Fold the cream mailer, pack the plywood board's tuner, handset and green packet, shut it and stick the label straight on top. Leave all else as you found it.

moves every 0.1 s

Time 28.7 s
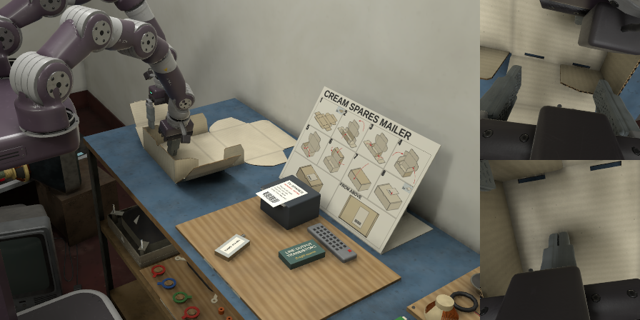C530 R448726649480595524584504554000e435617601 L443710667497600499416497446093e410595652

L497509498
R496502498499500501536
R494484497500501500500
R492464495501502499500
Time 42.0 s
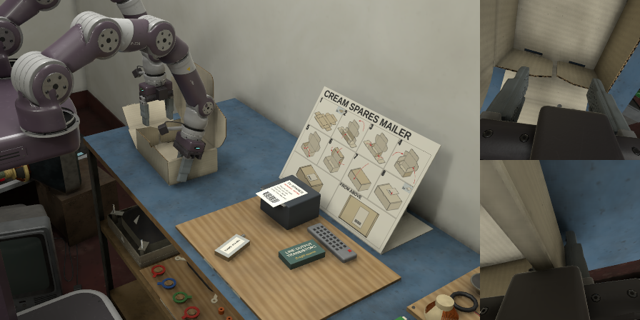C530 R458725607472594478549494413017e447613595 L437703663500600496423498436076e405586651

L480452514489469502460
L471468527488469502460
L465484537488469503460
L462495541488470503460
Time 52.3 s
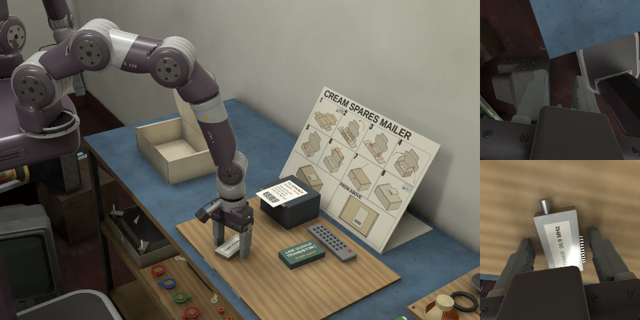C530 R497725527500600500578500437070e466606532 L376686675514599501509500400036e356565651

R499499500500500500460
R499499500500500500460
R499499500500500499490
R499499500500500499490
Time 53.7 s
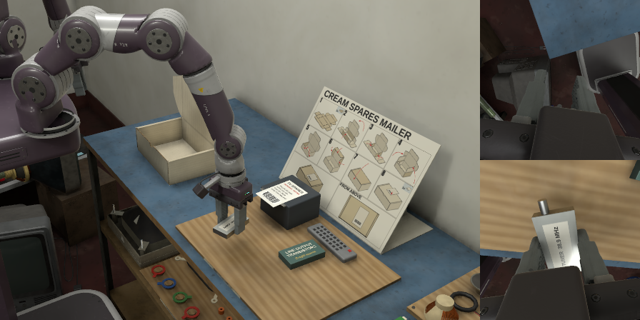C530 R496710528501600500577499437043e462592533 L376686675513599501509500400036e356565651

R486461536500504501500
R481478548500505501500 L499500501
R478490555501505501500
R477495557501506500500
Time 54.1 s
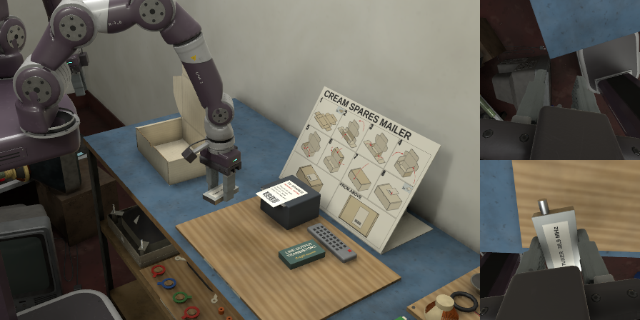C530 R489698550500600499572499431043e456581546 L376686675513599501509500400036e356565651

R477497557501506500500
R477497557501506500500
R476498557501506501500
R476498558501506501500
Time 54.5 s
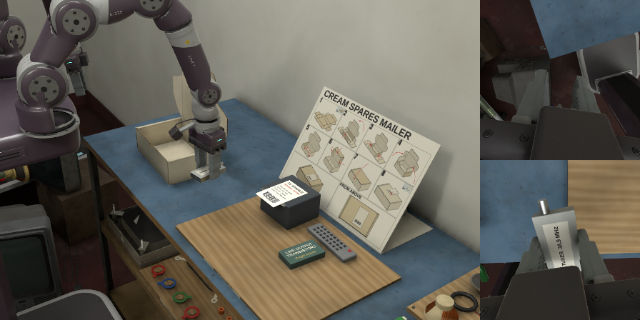C530 R480698574500600499566499425043e451579562 L376686675513599501509500400036e356565651

R477499558501506501500
R477501557501506500500
R477502557502506500500
R477503557502506500500
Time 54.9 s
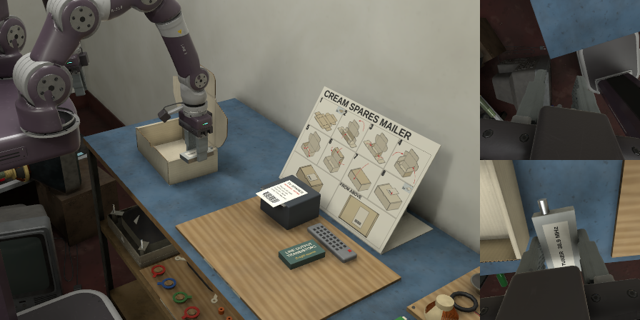C530 R471698598501600499559499419043e444580577 L376686675514599501509500400036e356565651

R477504557501506501500
R478505557501505501500
R477505557501505500500
R478504553502506500500
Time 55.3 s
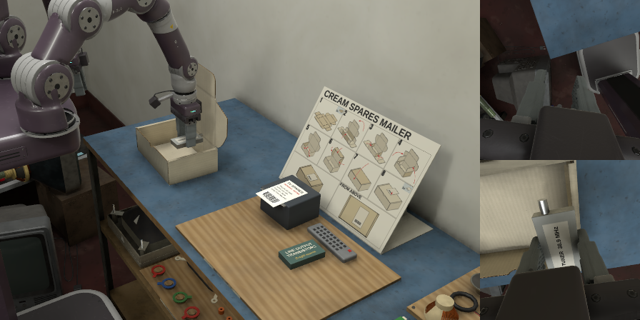C530 R462701622500600499552499415043e437585591 L376686675514599501509500400036e356565651

R485502533
R494500513
R499499501501500500500
hold
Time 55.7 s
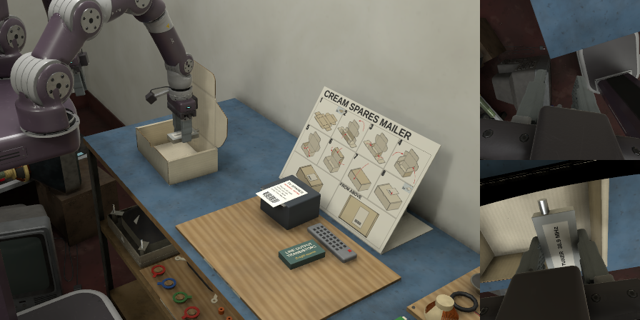C530 R460701628500600500550500414043e435588596 L376686675514599501509500400036e356565651

hold
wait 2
R500499499
hold
hold
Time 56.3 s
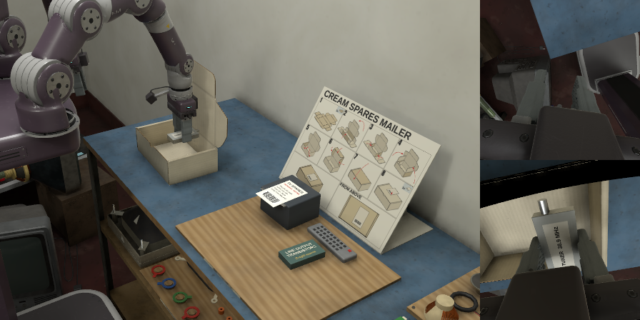C530 R460701628500600500550500414043e435588596 L376686675514599501509500400036e356565651

hold
R500522498
R501544498
R501555498
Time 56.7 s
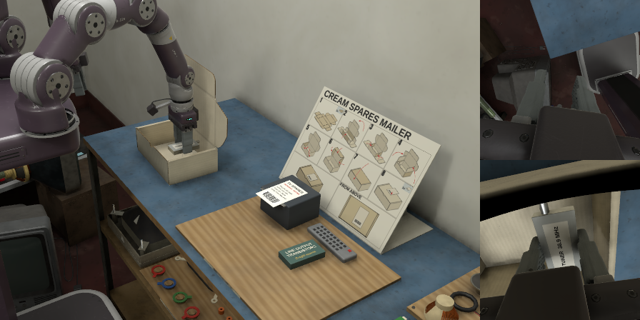C530 R460713627500600499550500414043e437595598 L376686675514599501509500400036e356565651

R502551499
R500537499
R500520499501501499514
R499508499
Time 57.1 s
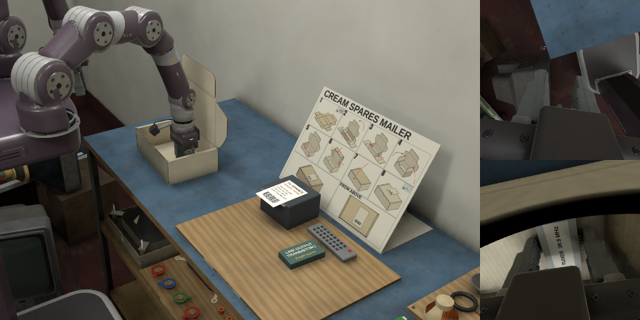C530 R461727627500600500550500413057e439609601 L376686675514599501509500400036e356565651

hold
hold
hold
hold
R500475499
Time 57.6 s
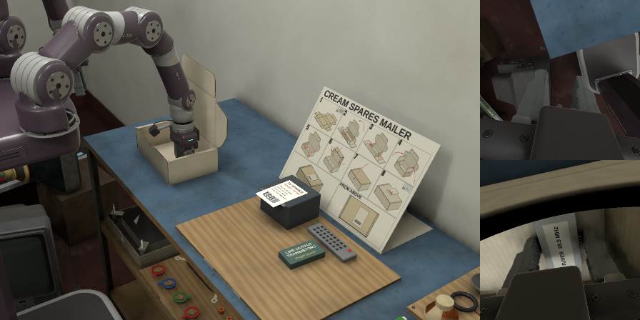C530 R461726627500600500549500413057e439609601 L376686675514599501509500400036e356565651

R501451498
R504439493
R507444483
R515457468500500499500
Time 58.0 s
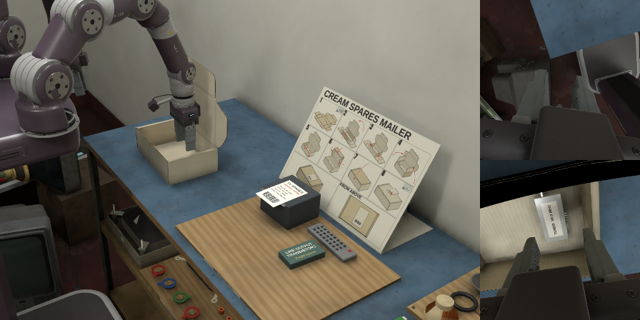C530 R462705624501600501550500413057e437590595 L376686675514599501509500400036e356565651

R522472455
R526485447500500499500
R527491445501500498523
R527495443
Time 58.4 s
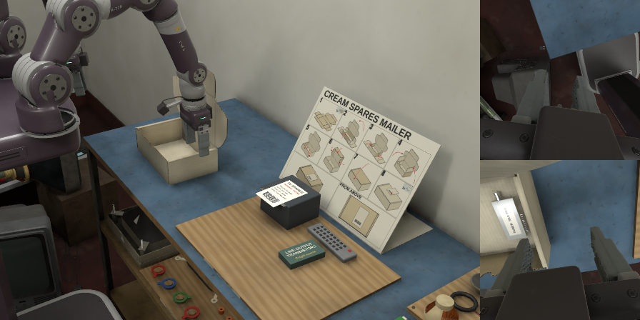C530 R473697601503600503550501413080e442581581 L376686675514599501509500400036e356565651

R528496444500501498500
R531497445500501497500
R533498447
R535499448500500498500
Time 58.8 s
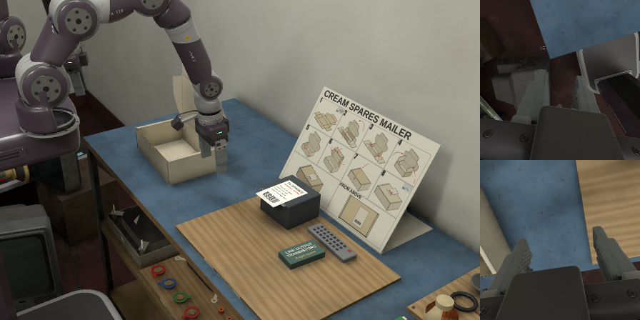C530 R486697579506600504549501413080e450579566 L376686675514599501509500400036e356565651

R537500449500500497500
R537501449500501497500
R538501450500501497500
R538501450501500497500
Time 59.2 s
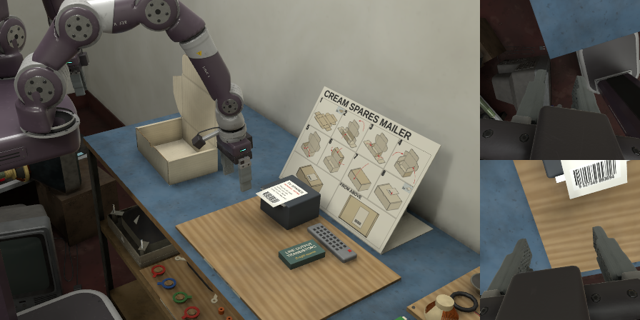C530 R502697558509599506549501413080e457583552 L376686675514599501509500400036e356565651

R537501450501500497500
R538501450
R538501450500501497500
R538500451500501497500
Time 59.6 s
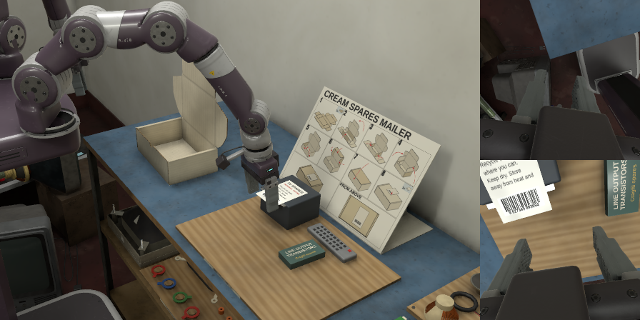C530 R518698538512599507548501412080e463590539 L376686675514599501509500400036e356565651

R538500451500501497500
R538501450501500497500
R534501453501500497500
R521500470
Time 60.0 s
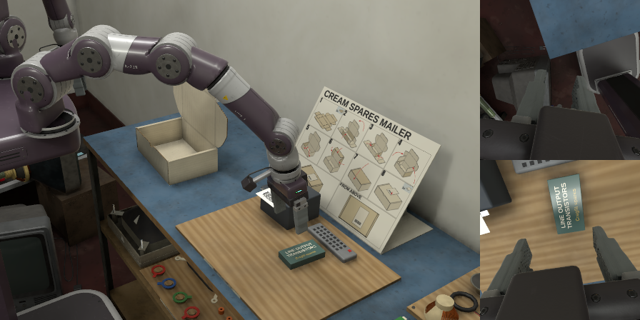C530 R532699518514599509548501412080e468602527 L376686675514599501509500400036e356565651

R508499489
hold
R499498500
hold
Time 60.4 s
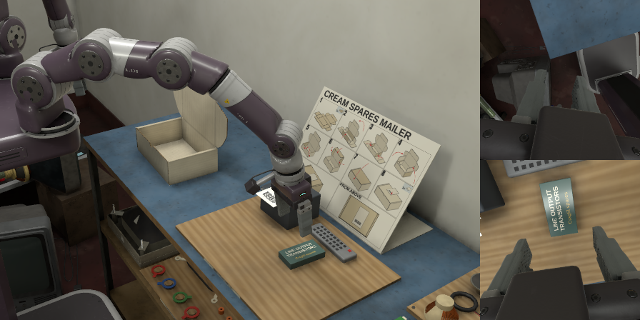C530 R533698517515599509548500412080e468605525 L376686675514599501509500400036e356565651

hold
R509520504502501495500
R517541509504501491500
R513554507504500493500
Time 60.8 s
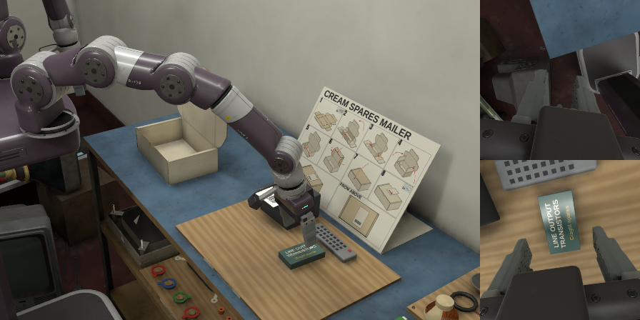C530 R538710519522597512548500412080e469613525 L376686675514599501509500400036e356565651

R506552503502500496500
R501538501
R499521501
R499507500
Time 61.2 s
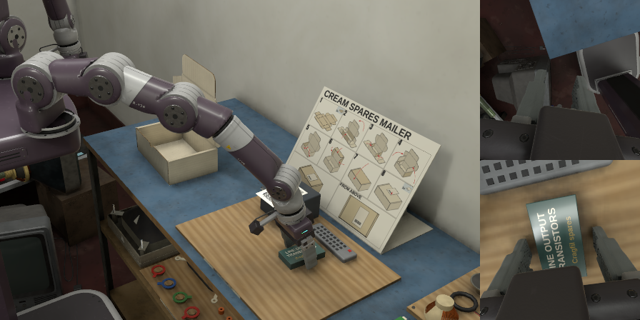C530 R539724520524596513548500412080e470629525 L376686675514599501509500400036e356565651

hold
R499500500500500499500
R499500500500500499460
R499499500500500500460
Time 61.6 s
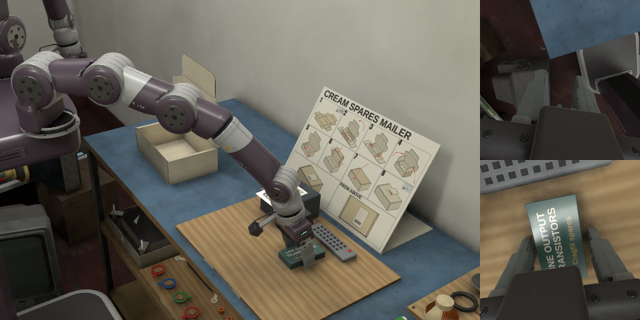C530 R539724520524596513548500412068e470629525 L376686675514599501509500400036e356565651

R499499500500500500460
R499499500500500500490
R499498500500500500490
R499498500500500500490
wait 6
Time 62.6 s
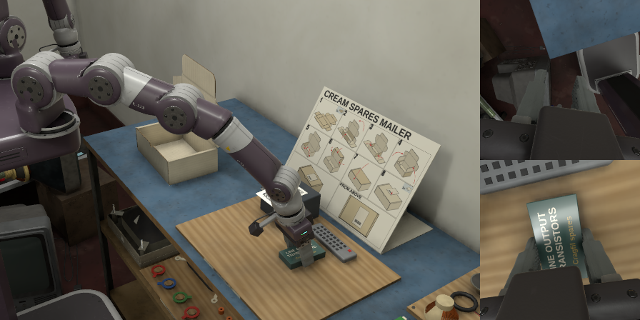C530 R539724520524596513548500412053e470629525 L376686675514599501509500400036e356565651

R498498501
hold
R499498501
hold
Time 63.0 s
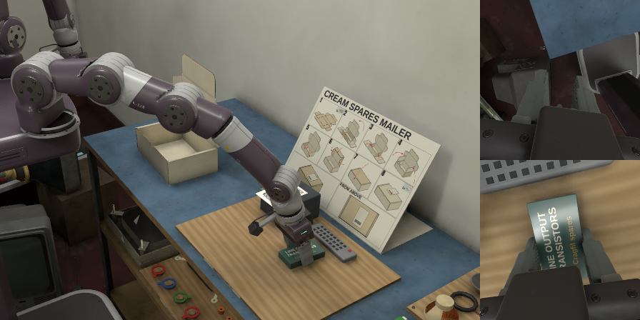C530 R539724520524596513548500412053e470629525 L376686675514599501509500400036e356565651

hold
R499473500
R498447502
R491437509
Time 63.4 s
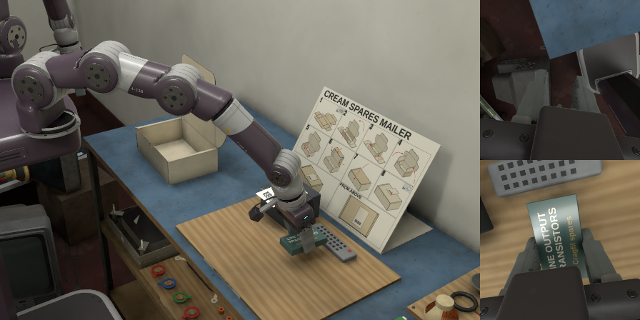C530 R539711520525596513547499412053e470618525 L376686675513599501509500400036e356565651

R481444520499500502500
R471461532499500503500
R463478542498499504500
R458490547498499505500
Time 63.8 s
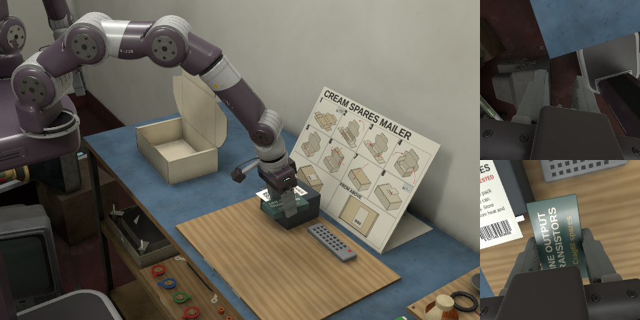C530 R526697535522597510548499412053e465596533 L376686675513599501509500400036e356565651

R457494548498500505500
R456495548499500504500
R456496548499499504500
R456496548498499504500
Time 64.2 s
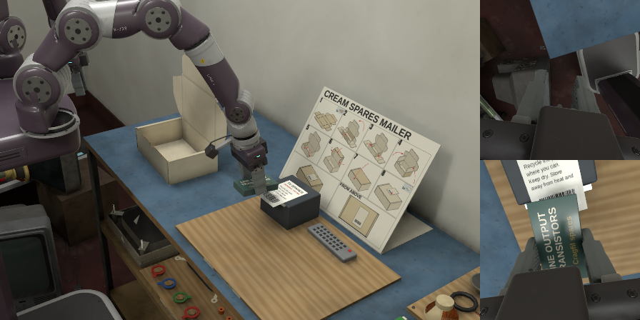C530 R509696555517598508548499412053e459585546 L376686675513599501509500400036e356565651

R457496549498499504500
R457496549499500504500
R456497549499500505500
R457497548499499504500
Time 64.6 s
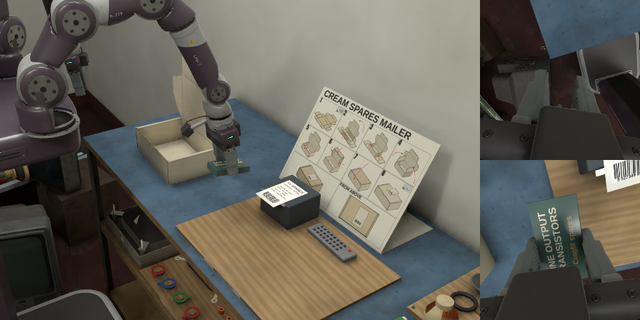C530 R494695573512599505548498412053e452579560 L376686675513599501509500400036e356565651

R458497548499499504500
R459498550
R461500551
R463503553502500499500
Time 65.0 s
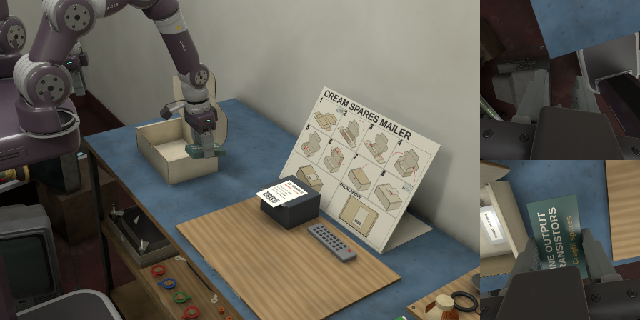C530 R476695597509599503549498413053e443577574 L376686675513599501509500400036e356565651

R466505555503499497500
R468506556504499496500
R469507556505499495500
R470507556505500495500
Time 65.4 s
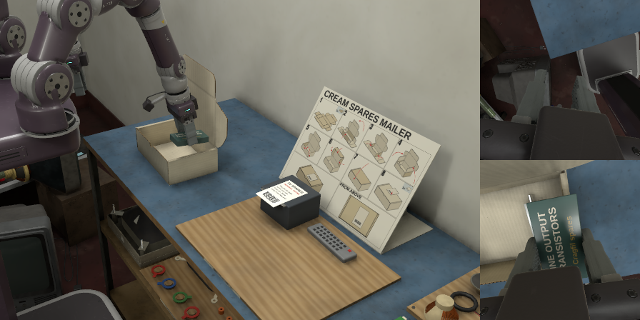C530 R465697617516599507549498413053e433581588 L376686675513599501509500400036e356565651

R470507556505500495500
R469508556505499495500
R471507552504499495500
R482504533503499497500
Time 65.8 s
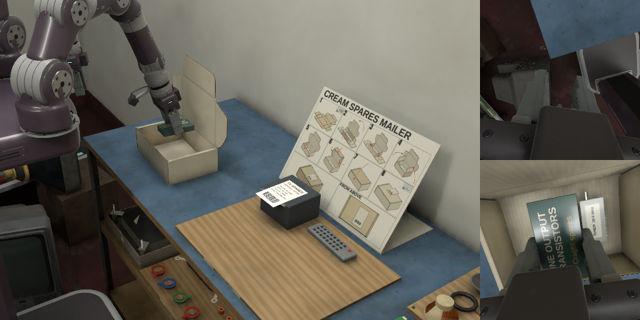C530 R452701643524596512550499413053e421589598 L376686675514599501509500400036e356565651

R493501512
R499499500502500500500
R500498498
hold
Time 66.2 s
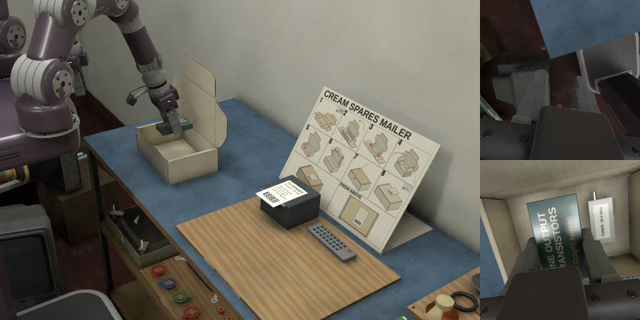C530 R452701644524596514550500413053e420590599 L376686675514599501509500400036e356565651

hold
hold
R500500499
hold
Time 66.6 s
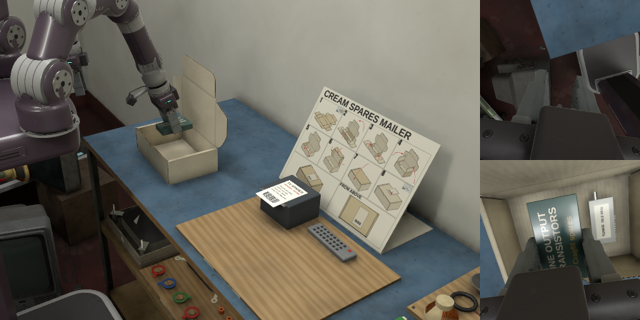C530 R452701644524596514550500413053e420590599 L376686675514599501509500400036e356565651

hold
R500499498
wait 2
R500520498
R500542498
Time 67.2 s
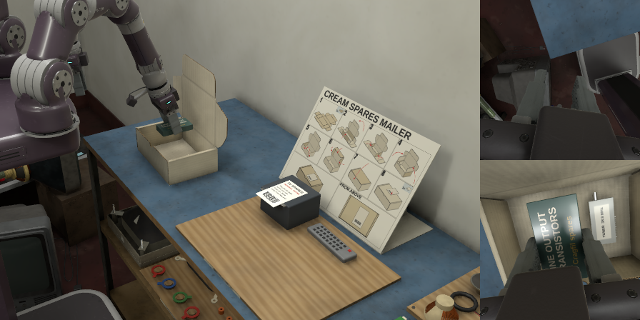C530 R452704644524596514550500413053e421593600 L376686675514599501509500400036e356565651

R500552498
R499548498
R499535497
R499520497501500500514
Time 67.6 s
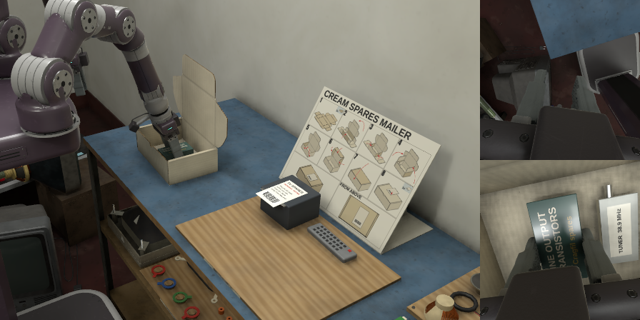C530 R452724643524596513550500413053e422610603 L376686676514599501509500400036e356565651

R499508498
hold
hold
hold
hold
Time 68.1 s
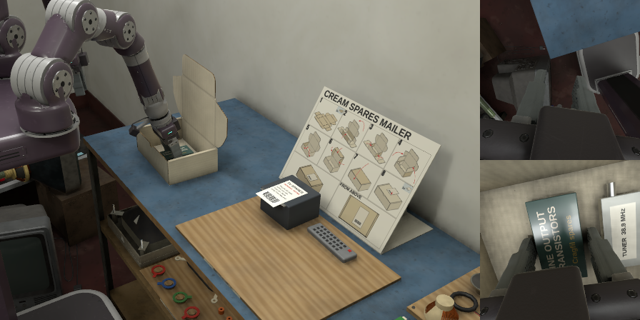C530 R452726643524596513550500413067e422612603 L376686675514599501509500400036e356565651

R500474500
R501448498
R505437488500504500500
R509445474499509500500
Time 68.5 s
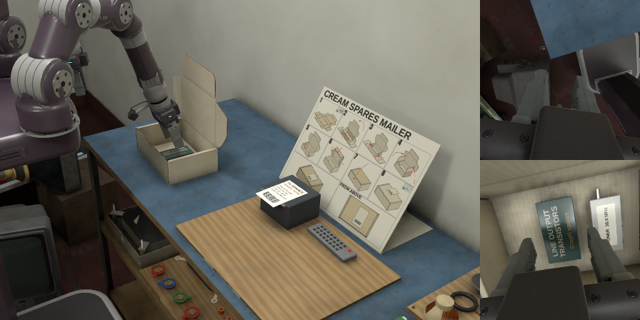C530 R453710642524596514548500412067e421596600 L376686675514599501509500400036e356565651

R517461459499515501500
R522478446499520502500
R525489439499523502500
R525493437499524501500
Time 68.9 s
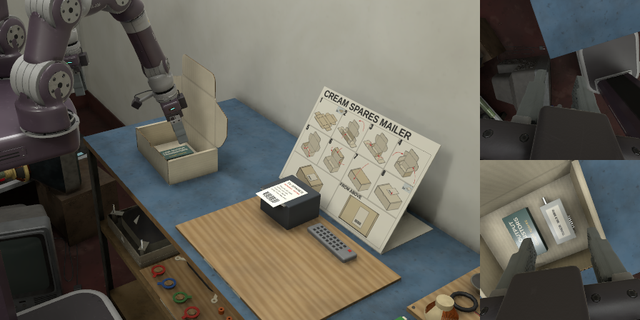C530 R461698622525597507524501403067e425584587 L376686675514599501509500400036e356565651

R525495437499524501500e516490472
R525495437499524501500
R525496437499524501500
R525497437499524501500
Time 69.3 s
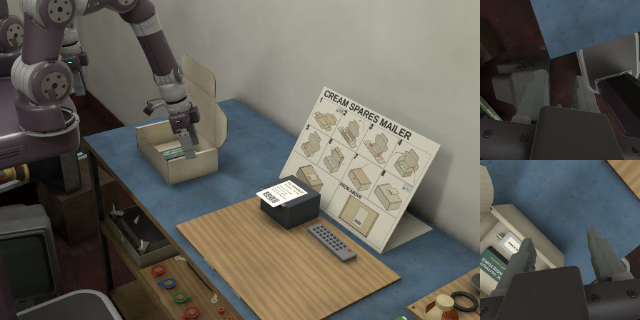C530 R471697596524597499490501401067e431580575 L376686675514599501509500400036e356565651

R525498437499524501500
R525499437500523500500
R526500437500523500500
R525500438500524500500
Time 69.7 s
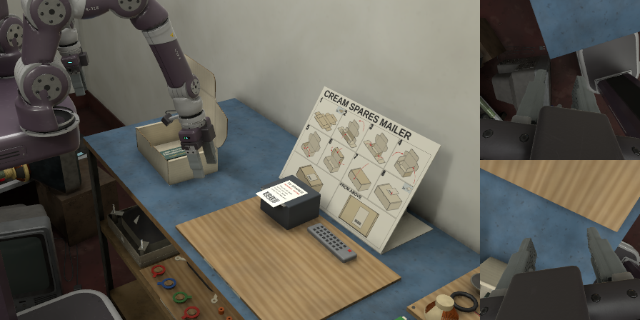C530 R481697570521597492458502409067e439580562 L376686675514599501509500400036e356565651

R525500438500524500500
R525499438500523500500
R525499438500523501500
R525500438499524501500
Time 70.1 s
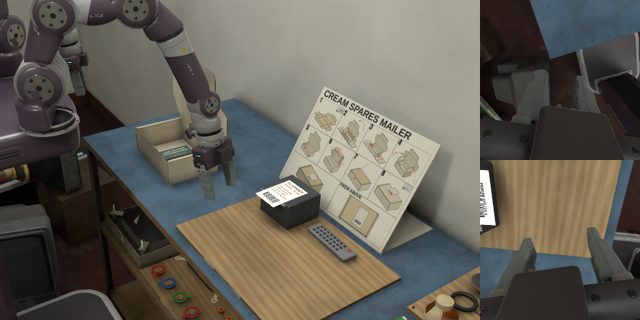C530 R491697544516598487430502429067e447581548 L376686675514599501509500400036e356565651

R525500438499523500500
R525499438500523500500
R524499438500523500500
R524500439500523500500
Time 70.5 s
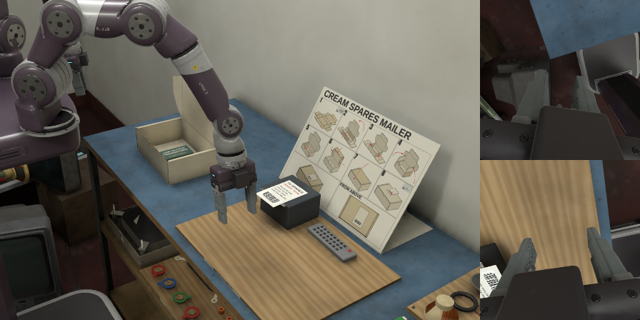C530 R502697519509598484410501455067e454586534 L376686675514599501509500400036e356565651

R524500439500523500500
R524500439500523500500
R524500439500523500500
R522500443500521500500
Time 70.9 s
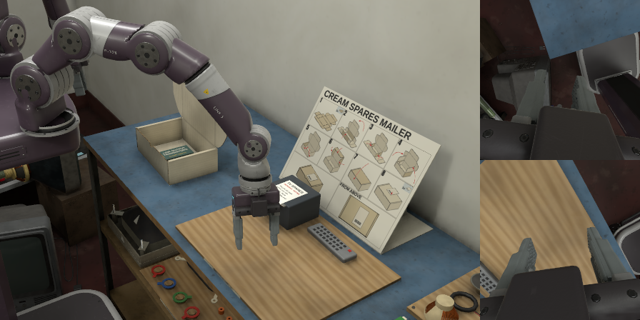C530 R512698494502599483401500487067e460597520 L376686675514599501509500400036e356565651

R514500463499513500500
hold
R500498498499501499500
L498500501
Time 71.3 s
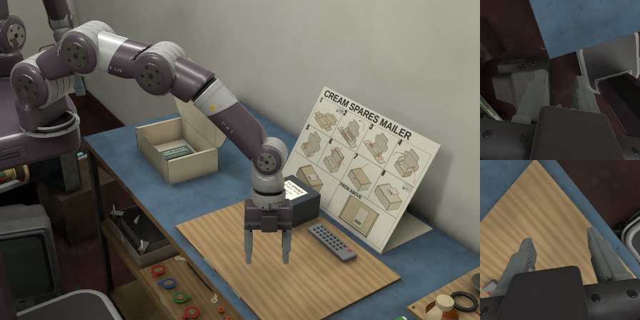C530 R515698484500599483400500499067e462603516 L376686675514599501509500400036e356565651

hold
hold
B498496507
B496489520
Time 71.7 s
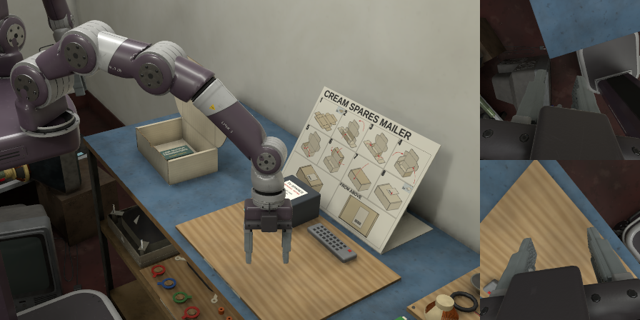C530 R516698485500598483400500498067e462603516 L376686675514599501509500400036e356565650

B493482536
R499500498 B490475549
B488469559
B487464567
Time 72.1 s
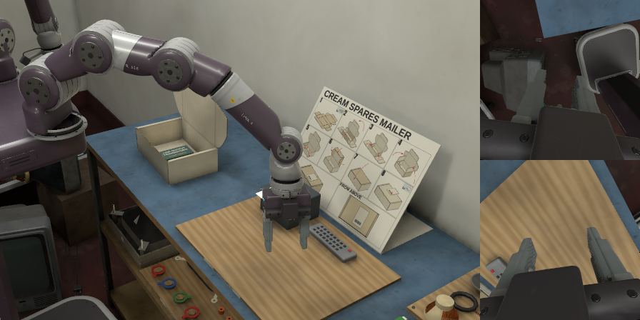C530 R528698497503598483401500485067e471603520 L364686666513599503523500403036e348565639

B487461573
B486460576
B486461575
B487463571
